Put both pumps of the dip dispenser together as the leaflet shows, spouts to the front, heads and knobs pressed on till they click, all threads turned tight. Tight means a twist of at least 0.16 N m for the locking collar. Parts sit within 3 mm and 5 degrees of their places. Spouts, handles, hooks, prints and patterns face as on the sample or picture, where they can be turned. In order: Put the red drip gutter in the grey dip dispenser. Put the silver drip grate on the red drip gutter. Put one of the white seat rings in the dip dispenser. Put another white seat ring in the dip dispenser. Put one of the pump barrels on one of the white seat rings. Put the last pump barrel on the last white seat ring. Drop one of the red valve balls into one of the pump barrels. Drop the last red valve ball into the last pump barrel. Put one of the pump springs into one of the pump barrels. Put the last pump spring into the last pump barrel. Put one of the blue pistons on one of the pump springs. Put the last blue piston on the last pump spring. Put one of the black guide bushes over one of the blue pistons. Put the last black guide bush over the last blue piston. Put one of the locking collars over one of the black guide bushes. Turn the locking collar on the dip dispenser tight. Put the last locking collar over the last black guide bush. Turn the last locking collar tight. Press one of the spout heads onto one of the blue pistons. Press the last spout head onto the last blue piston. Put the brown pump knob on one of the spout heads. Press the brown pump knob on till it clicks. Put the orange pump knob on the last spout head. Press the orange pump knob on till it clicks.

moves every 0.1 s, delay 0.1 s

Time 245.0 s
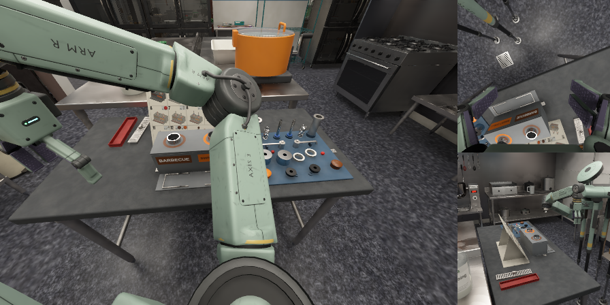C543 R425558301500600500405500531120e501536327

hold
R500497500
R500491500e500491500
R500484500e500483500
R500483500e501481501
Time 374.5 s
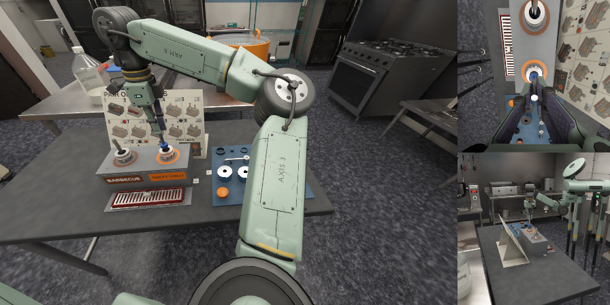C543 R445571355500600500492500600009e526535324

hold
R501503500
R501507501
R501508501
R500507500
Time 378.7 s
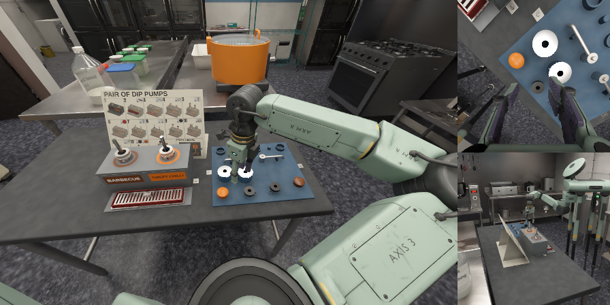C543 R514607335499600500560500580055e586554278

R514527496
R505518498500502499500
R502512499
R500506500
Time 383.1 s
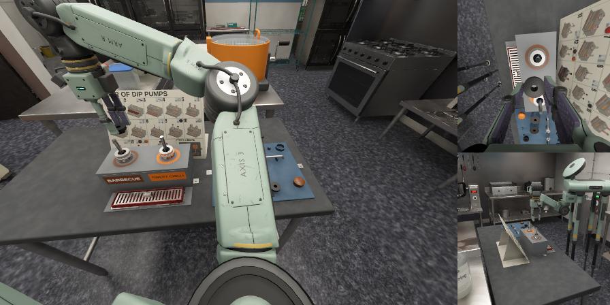C543 R414565351501600499496501600037e495534325

R477515505501496501500
R492515504
R498512502
R501507501500500500500
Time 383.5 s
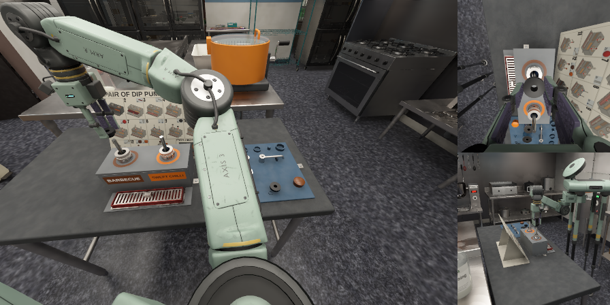C543 R408571352500600500492500600037e490537326

hold
hold
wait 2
R500503500
R500507500
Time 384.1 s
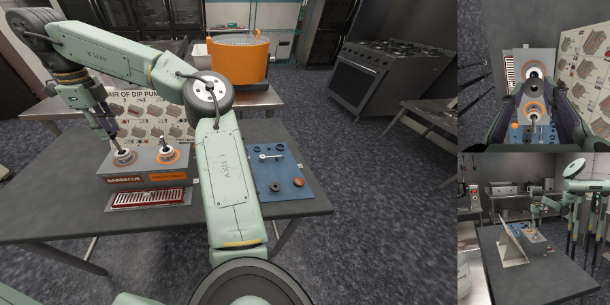C543 R408571352500600500492500600037e490537326

R500508500
R500507500
hold
hold
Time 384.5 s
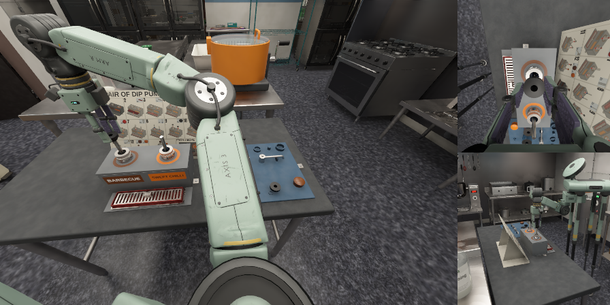C543 R408574352500600500492500600037e491538327

hold
R501508500
R501517500
R500525501
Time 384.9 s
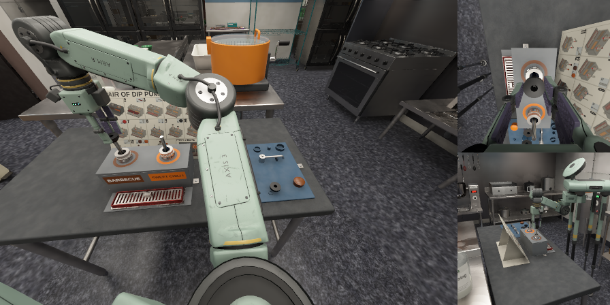C543 R408576352500600500492500600037e492540328

R500527501
R500524500
R500520500
R500514500
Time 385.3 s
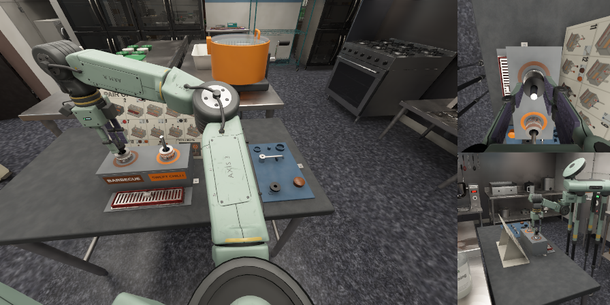C543 R408587353500600500492500600037e494544330

R500509500500500500514
R500504500
hold
hold
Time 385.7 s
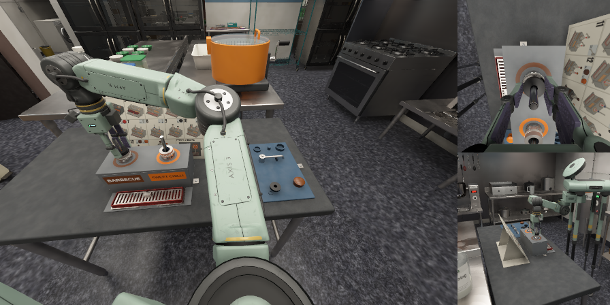C543 R408590353500600500492500600050e494545331

hold
hold
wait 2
R500491500
R501481500
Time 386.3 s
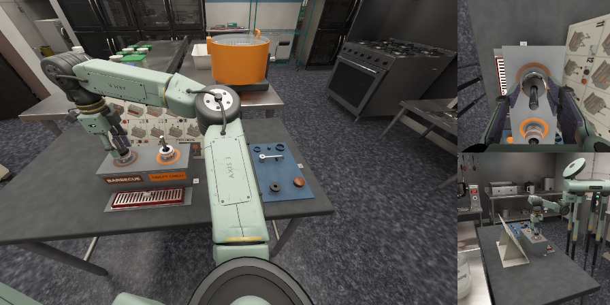C543 R408590353500600500492500600051e494544330

R504465499
R511454499
R527456497
R544467496500500500504
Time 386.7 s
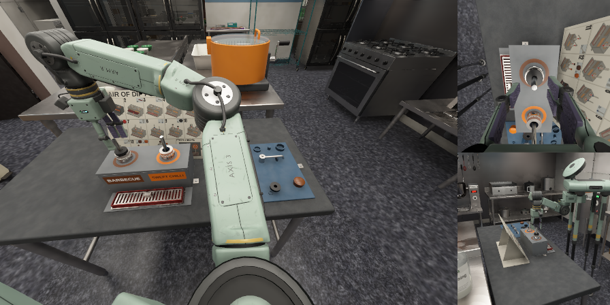C543 R414572352500600500492500600051e497537327

R556482495
R561493495
R562502494
R562508494
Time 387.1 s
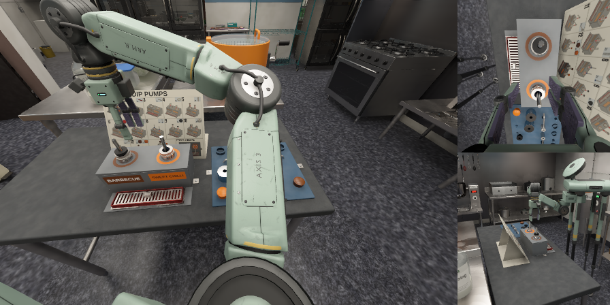C543 R435567350499600501492499600055e520534325

R563513494
R562515494
R562517494
R562519494
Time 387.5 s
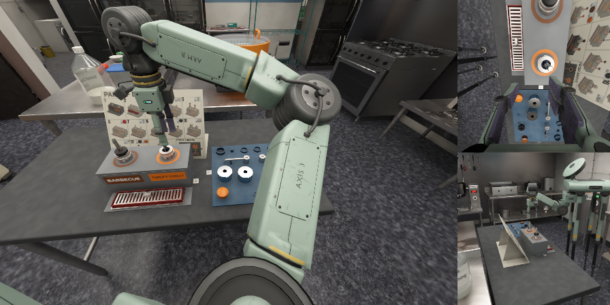C543 R460572347499600501492499600055e545539318

R560520495
R559521495
R559523494e547512463
R558524494e543511460
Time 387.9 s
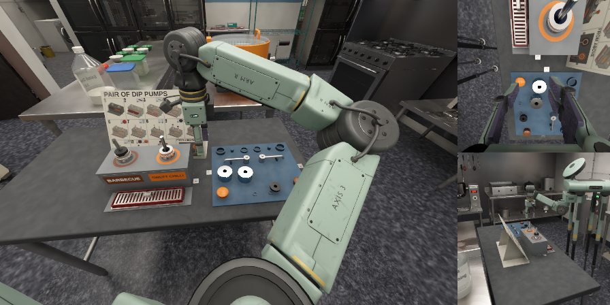C543 R488582344499600501492499600055e566547305

R558525494e540505454
R556526495e535508455
R556527495e531514457
R555528494e526509454
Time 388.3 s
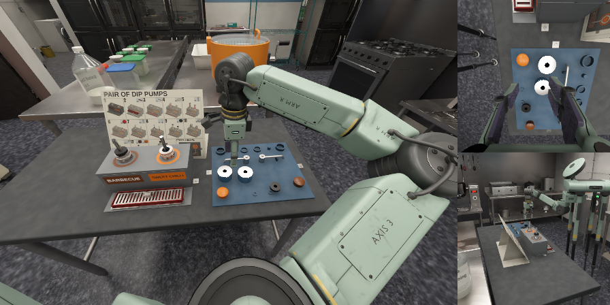C543 R513593341499600500492500600055e582552286

R554529495e522508455
R553530494e519516460
R551533495
R545533496
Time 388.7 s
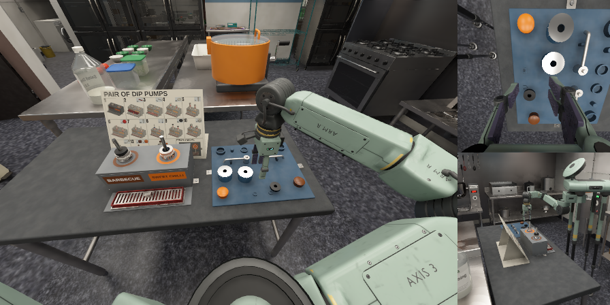C543 R532604339499600500492500600055e590558269

R532530497
R518524498
R508518499
R502513500
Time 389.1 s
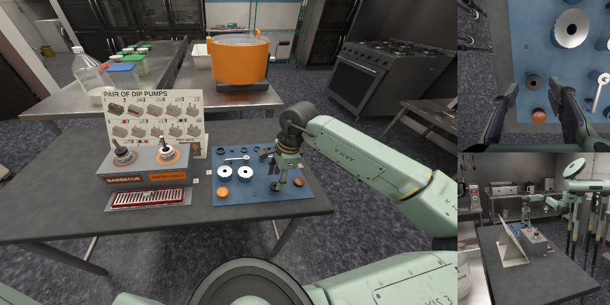C543 R544616338499600500492500600055e593565262

hold
R499502500
R500500500
hold
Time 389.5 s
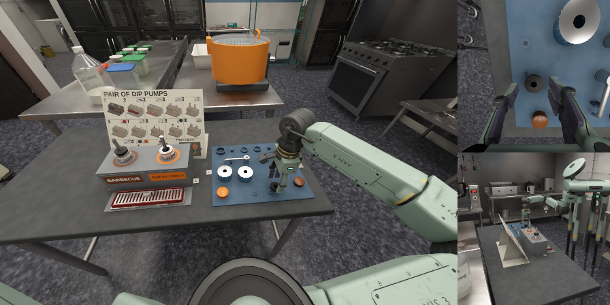C543 R544618338500600500492500600055e593566262

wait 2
R500506500
R501512500
R501514500
R500510500500500500475
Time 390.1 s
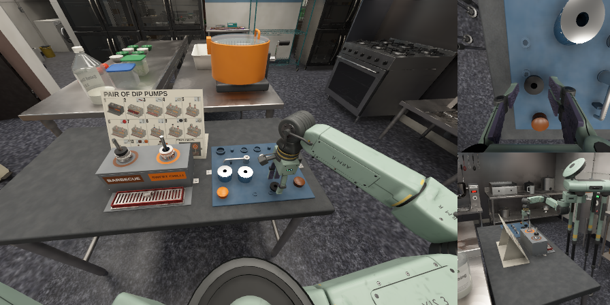C543 R545621338500600500492500600055e593568262

R500505500
hold
R500500500
hold
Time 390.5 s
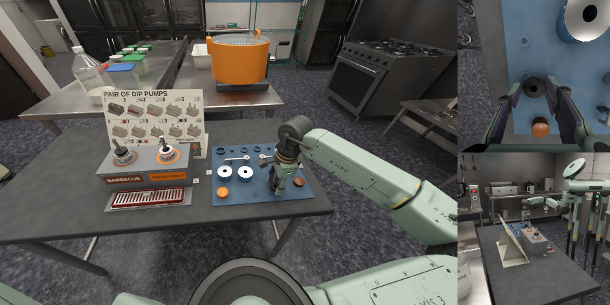C543 R545623338500600500492500600038e594568262

hold
hold
hold
R500500500500500500490
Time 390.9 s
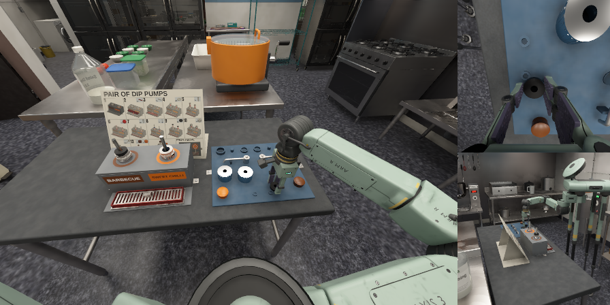C543 R545623338500600500492500600037e594568262

hold
R500499500
R498491500
R494481501
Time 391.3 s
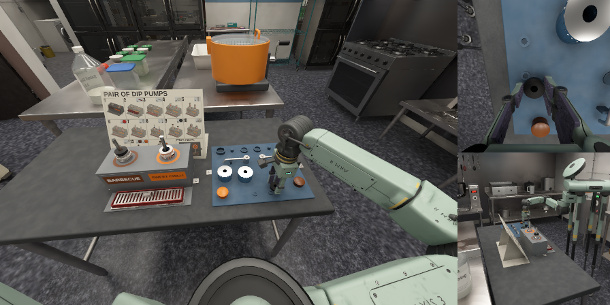C543 R545623338500600500492500600037e593568262

R480469504
R465460506
R453459508
R448461509
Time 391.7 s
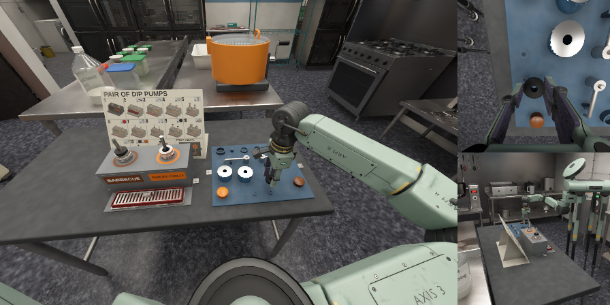C543 R534609340500600500492500600037e590558272

R445464509
R445467509
R443469509
R442470510
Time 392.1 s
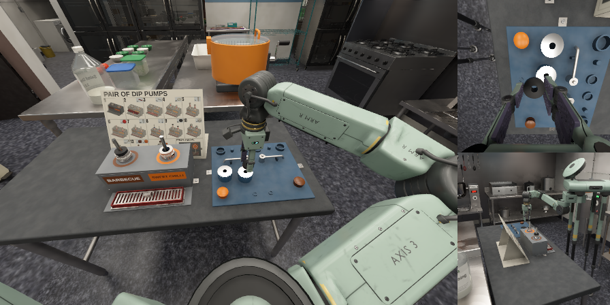C543 R511594344500600500492500600037e578546289

R442471510
R442471510
R441473510e456489539
R440474510e452495540
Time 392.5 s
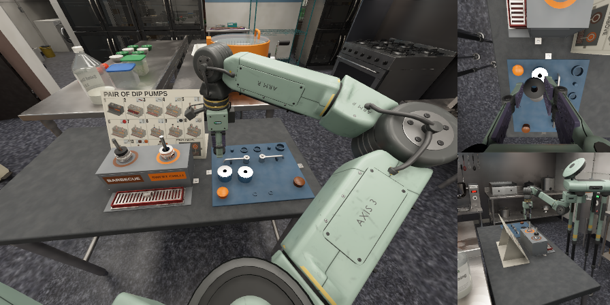C543 R487582348500600500492500600037e561538306

R440476511
R440476510
R442480509
R446483509e447501524
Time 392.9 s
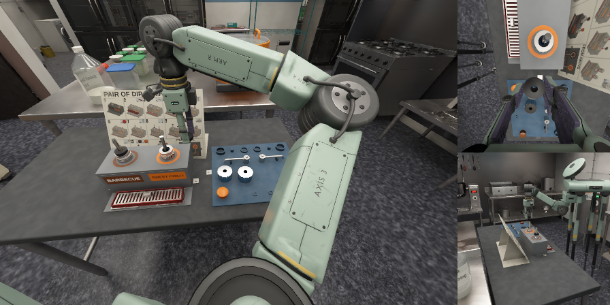C543 R462571353500600499492501600037e538533318

R458492508e459509520
R473501506
R488507503
R497509501
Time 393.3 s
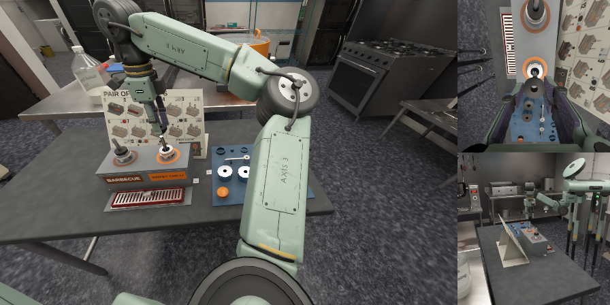C543 R446568355500600500492500600037e526535324

R500507501
hold
hold
hold
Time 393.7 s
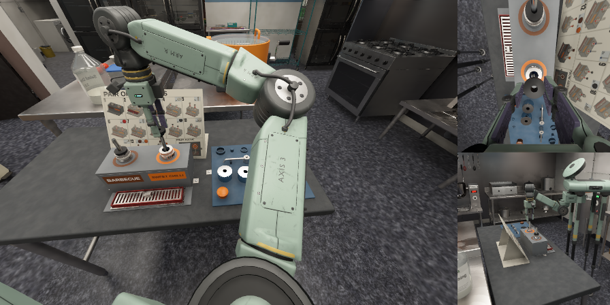C543 R445571356500600500492500600037e526536324

R501504499
R500507499
R500508499
R500506500
R500504500
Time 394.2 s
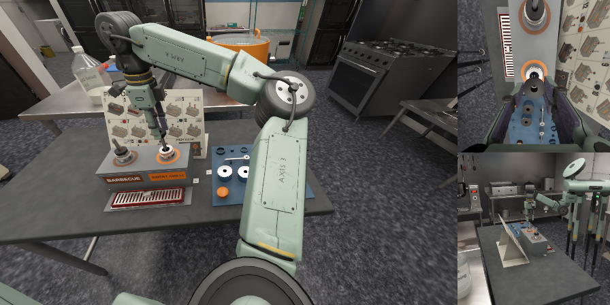C543 R445573355500600500492500600037e527537325

hold
hold
hold
R500508500
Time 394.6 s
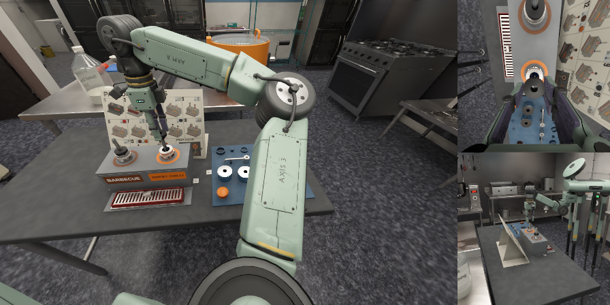C543 R445574355500600500492500600037e527537325

R500517500
R500524501
R501526501
R500525500
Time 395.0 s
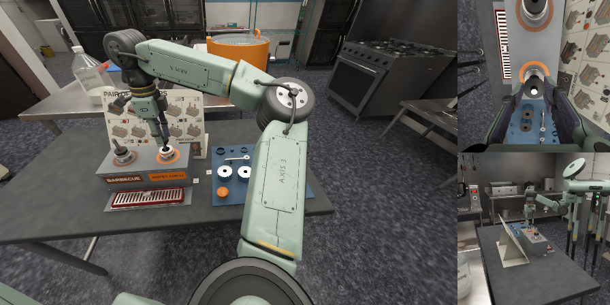C543 R446584355500600500492500600037e529541326

R500520500
R500514500
R501508500500500500514
R500504500
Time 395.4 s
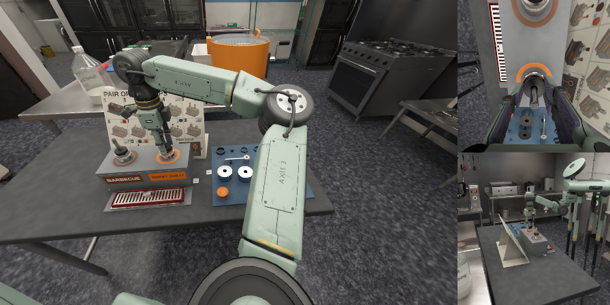C543 R446590355500600500492500600039e530544327

hold
hold
hold
hold
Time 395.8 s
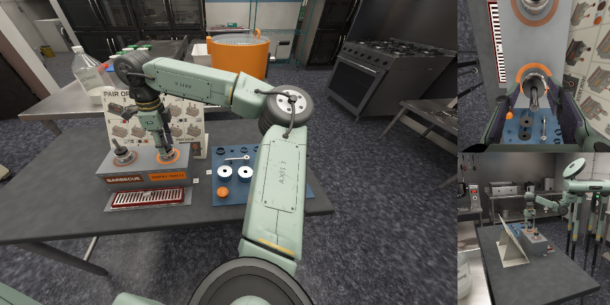C543 R445590355500600500492500600051e530544327

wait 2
R500492500
R502486500500500500521
R512485499500504500500
R525492499500508500500
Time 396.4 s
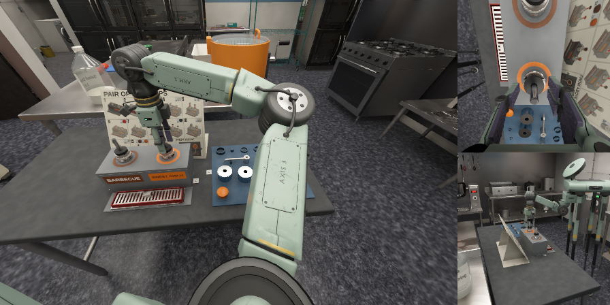C543 R447585355500600500494500600058e531542326

R541503498500512500500
R550513498500515500500
R555521498499517500500
R554526498499517500500
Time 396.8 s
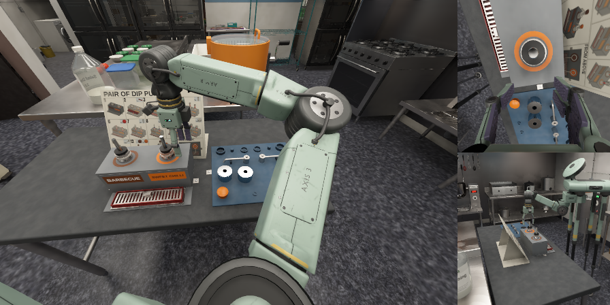C543 R467590354499600500515500599072e549543318

R552529498500516499500
R551530498500516499500
R549532498500515500500
R542531498499512500500
